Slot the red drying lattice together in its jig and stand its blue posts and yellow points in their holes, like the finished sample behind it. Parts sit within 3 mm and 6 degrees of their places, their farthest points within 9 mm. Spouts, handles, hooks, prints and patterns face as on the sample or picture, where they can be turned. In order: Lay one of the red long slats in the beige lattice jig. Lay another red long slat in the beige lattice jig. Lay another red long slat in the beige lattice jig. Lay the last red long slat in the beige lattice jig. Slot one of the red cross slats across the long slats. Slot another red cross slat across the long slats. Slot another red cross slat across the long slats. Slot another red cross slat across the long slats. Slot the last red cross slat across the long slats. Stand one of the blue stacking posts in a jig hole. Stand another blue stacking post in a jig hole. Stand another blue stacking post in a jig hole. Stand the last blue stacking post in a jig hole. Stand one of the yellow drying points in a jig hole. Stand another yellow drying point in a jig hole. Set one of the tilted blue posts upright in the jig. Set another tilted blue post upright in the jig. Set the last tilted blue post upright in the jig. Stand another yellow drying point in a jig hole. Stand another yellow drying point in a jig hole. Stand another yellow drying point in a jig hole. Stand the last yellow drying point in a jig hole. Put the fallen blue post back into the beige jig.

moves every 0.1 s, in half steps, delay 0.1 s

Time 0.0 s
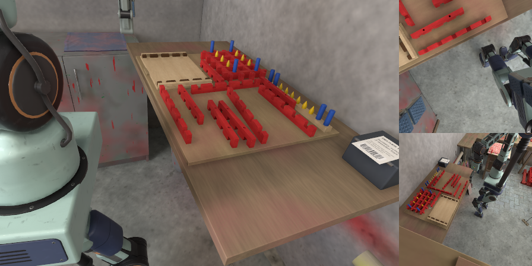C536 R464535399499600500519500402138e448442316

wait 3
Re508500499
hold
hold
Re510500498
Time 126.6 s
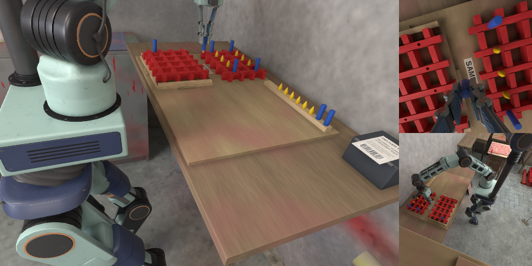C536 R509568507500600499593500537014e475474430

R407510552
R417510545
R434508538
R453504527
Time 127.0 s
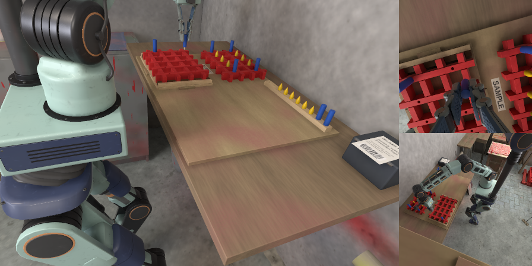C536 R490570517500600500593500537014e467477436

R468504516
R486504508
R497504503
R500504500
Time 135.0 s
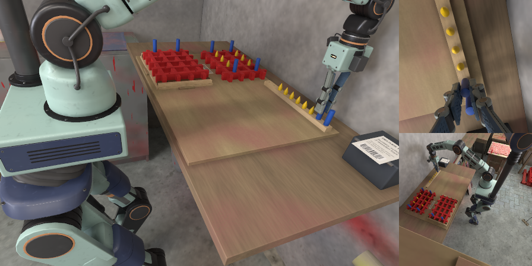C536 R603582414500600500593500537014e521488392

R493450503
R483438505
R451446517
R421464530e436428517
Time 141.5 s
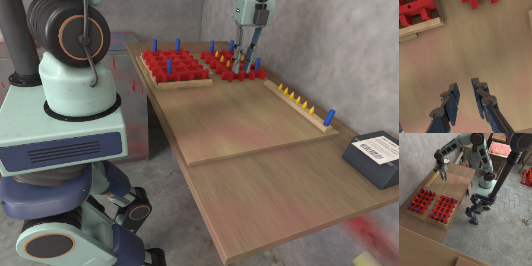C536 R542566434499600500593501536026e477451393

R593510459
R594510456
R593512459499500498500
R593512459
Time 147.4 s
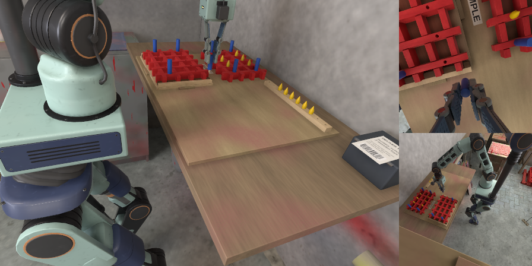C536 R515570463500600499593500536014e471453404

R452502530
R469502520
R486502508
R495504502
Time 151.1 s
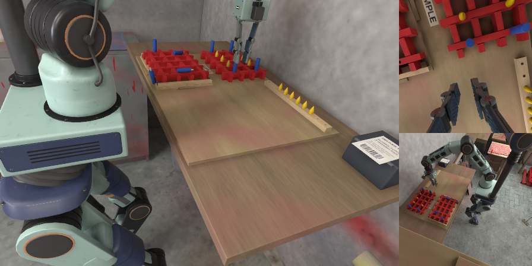C536 R546569465499600500593501537024e486464411

R604528489
R603526490
R596526489
R581522491
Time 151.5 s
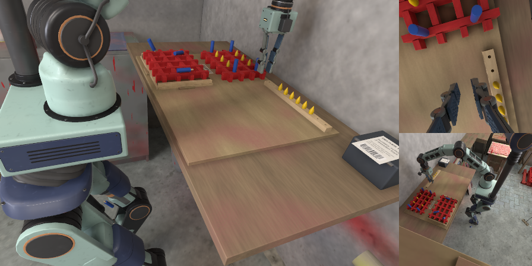C536 R569575462499600500593501537024e502478414

R563518494
R544512496
R525508498
R509506500
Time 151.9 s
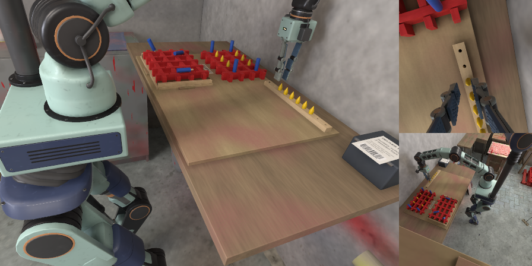C536 R583579461499600500593501537024e511490414

R502504499
R500502500
hold
hold
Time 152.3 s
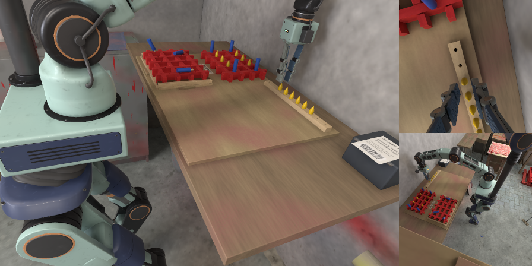C536 R585580460500600500593500537024e512492414

R497510499
R497522499
R497530499
R500530500
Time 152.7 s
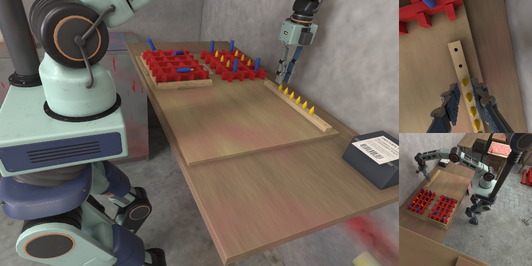C536 R584582460500600500593500536024e512492414

R500524500
R500516500
hold
hold
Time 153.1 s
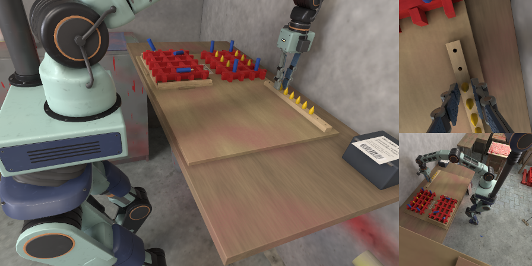C536 R584588460500600500593500536024e513494415

R500498500500498500476
hold
R500500500500500500500
hold
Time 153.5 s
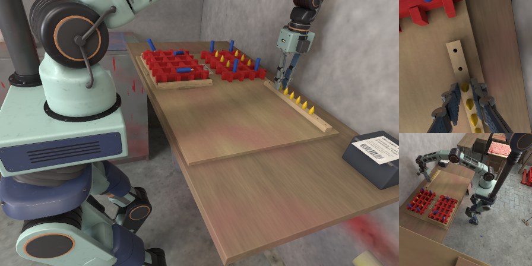C536 R584588460500600500593500537017e513493415

hold
hold
R500498500
R500488500
R500472500
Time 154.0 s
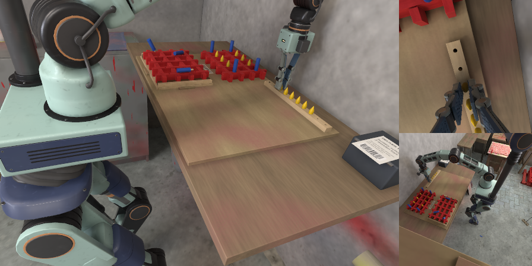C536 R584588460500600500593500537012e513493415

R500448500
R495434502
R468432512
R435444522
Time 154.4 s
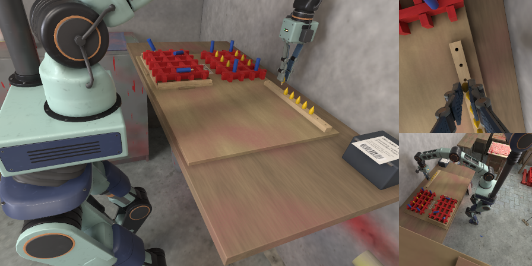C536 R584578460500600500593499537012e511490414

R413468530e437436510
R404490531
R403502532
R401504533
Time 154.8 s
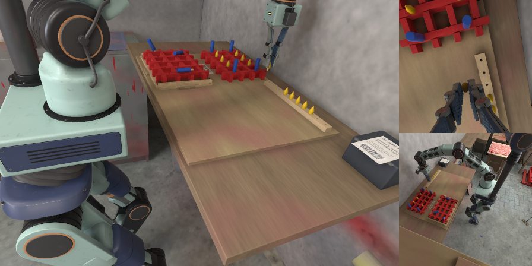C536 R567570466501600500593499537012e499476415

R400506535
R402506534
R403506532
R399506533
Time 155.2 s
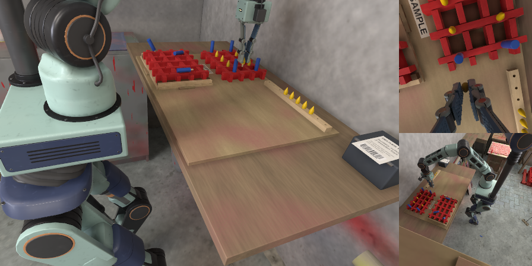C536 R545571473501600500593499537012e487468416

R399506533
R402504534
R402504534
R402506534e452488510
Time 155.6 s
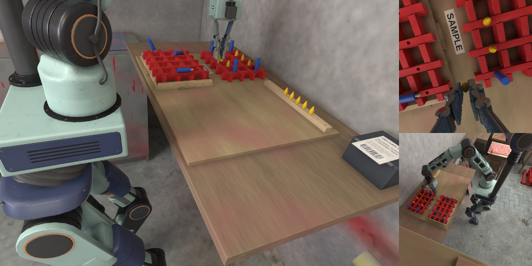C536 R523572480501600500593500537012e477463417

R399506533
R399506533
R401506533
R400506535
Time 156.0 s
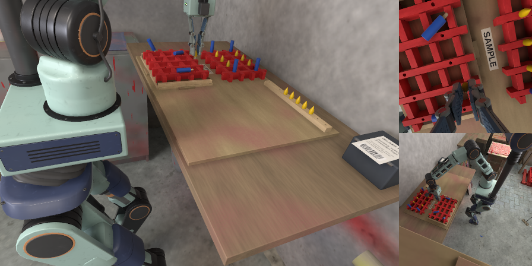C536 R501574487501600500593500537012e467461419

R402506534
R403506534
R413504530503500501500
R425504524
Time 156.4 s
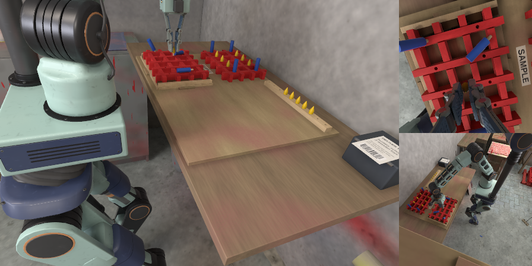C536 R480575495500600499593500537012e459461422

R448502516
R468502512
R485504506
R495506502
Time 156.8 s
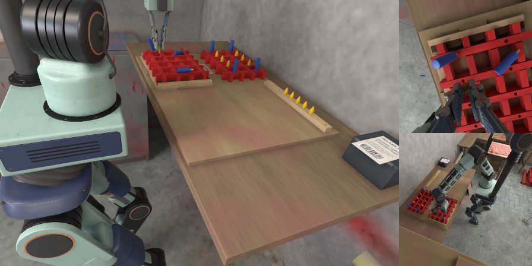C536 R467576498500600500593500537012e454462423

hold
hold
hold
R502508499497500499500
R503514497497500497500
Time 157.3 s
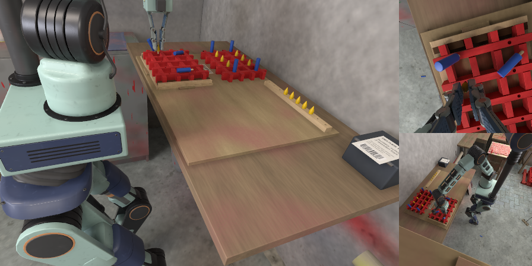C536 R467576499500600500593500537012e454462424

R502518499
R499516498
R500516500
R502516499
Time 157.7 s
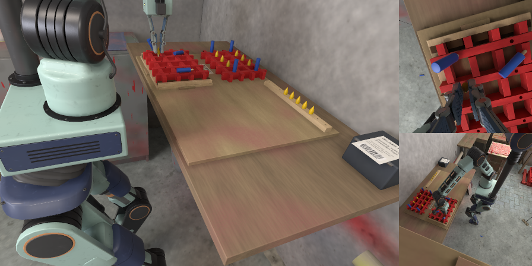C536 R467579498501600499593500537012e454464425

R500514500
R500512500
R500508500
hold
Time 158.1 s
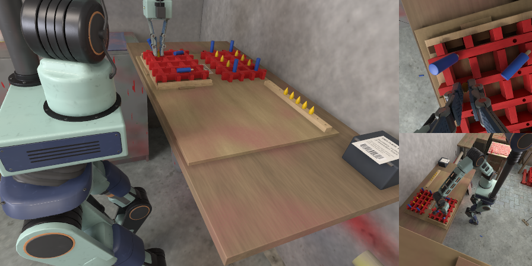C536 R467582498501600499593499537012e454465426

hold
R500508500500500500511
hold
hold
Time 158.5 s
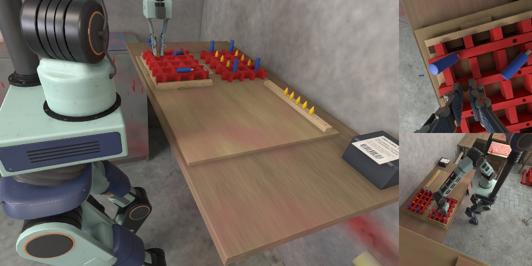C536 R467582498501600499593499537014e454465426

hold
R500492500
R500476500
R504452498
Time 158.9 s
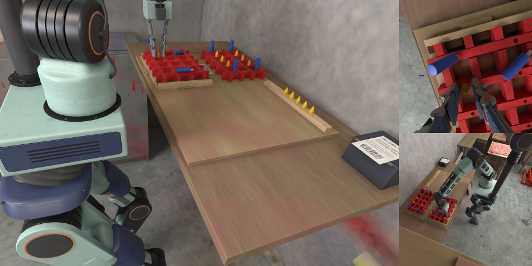C536 R467582498501600499593500537024e454465426

R509434496e493478475
R534440487
R568466475
R596492465
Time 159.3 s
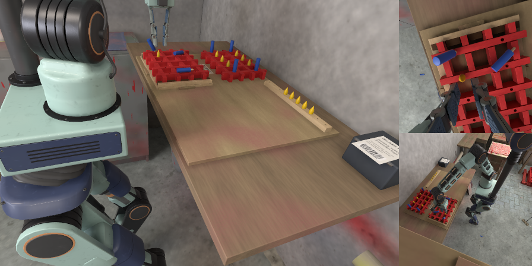C536 R470571497501600499593499537024e454460421

R601504460
R597508462
R599510461
R601510460
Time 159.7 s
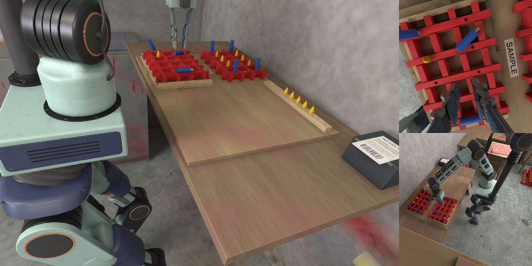C536 R491570489501600499593500537024e462459418

R601510460500500500500
R600508463
R598510464
R597510462
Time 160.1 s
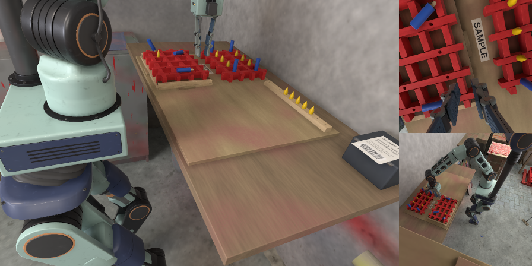C536 R513572481500600499593500537024e472461416

R599510461
R599510461e542520501
R599508461
R599508461
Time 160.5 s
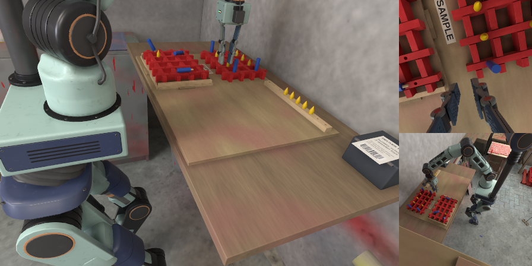C536 R534574473500600500593500537024e482464416

R597510462
R599510461500500500500
R597510462
R597510462
